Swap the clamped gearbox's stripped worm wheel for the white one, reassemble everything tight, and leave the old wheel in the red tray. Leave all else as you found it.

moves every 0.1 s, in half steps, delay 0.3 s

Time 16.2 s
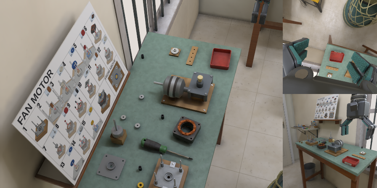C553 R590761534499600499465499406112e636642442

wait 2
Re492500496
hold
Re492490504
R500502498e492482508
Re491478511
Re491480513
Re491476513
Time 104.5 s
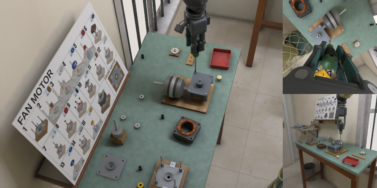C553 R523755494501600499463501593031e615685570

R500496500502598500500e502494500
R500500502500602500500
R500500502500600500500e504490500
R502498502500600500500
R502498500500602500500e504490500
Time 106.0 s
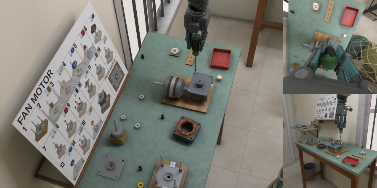C553 R524754495498600499591501458031e618677570

R502498498500602500500
R500498496500600500500e498484494
R500500496502600500500
R500500496502602500500e494488492
R500498496500602500500
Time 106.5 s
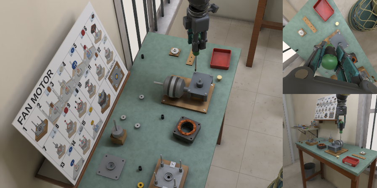C553 R525754495499600500518500402031e618673568

R500498496500600500500e498486494
R498498498500600500500
R498504498500600500500e495482490
R498506498502578500500
R500510498500536500500
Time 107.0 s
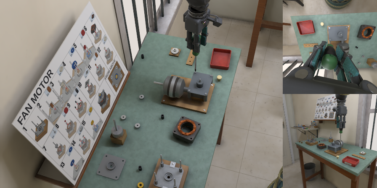C553 R525754494499600500430500429031e616669567

R500508498500508500500
R502506500
hold
hold
hold
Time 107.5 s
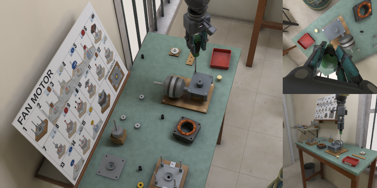C553 R524755494500600500406500466031e615666565

R500502500500458500500e500516506
R502502500500414500500
R502502502500398500500e503524510
R502502502500396500500
R502502502500398500500e502520508
R500502502500396500500
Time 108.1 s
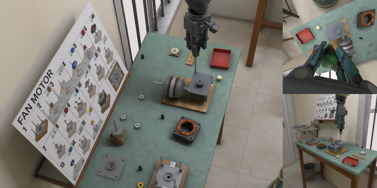C553 R524755494499600501421500439031e616668566

R500502502500396498500e502520508
R500502502500396500500
R500502502500396500500e504518508
R500502502500398500500
R498502502500398500500e500516504
